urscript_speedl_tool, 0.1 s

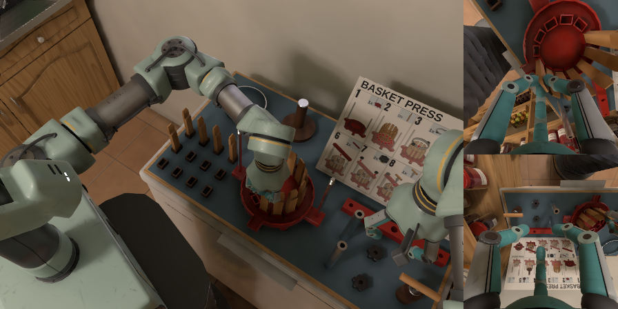R 269 628 219, 0 100 0, -43 0 91, 44, tips 0 -30 146, 26 15 146, -26 15 147. L 62 812 395, 2 100 3, 57 -3 82, 4, tips 0 14 148, 7 -4 146, -8 -4 147. Base. Camera 990, -2 85 52, 100 3 0

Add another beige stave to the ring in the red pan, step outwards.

speedl(in_tool([0.000, 0.000, 0.000, 0.00, 0.00, 0.00]), a=5) # right
rq_move(176) # right
set_thumb([0.000, 0.000, 0.000]) # right
set_index([0.000, 0.000, 0.000]) # right
set_middle([0.000, 0.000, 0.000]) # right
speedl(in_tool([0.003, -0.007, 0.019, 0.00, 0.00, 0.00]), a=5) # left
rq_move(255) # left
set_thumb([0.000, 0.000, 0.000]) # left
set_index([0.000, 0.000, 0.000]) # left
set_middle([0.000, 0.000, 0.000]) # left
set_base([0.000, 0.000, 0.00])
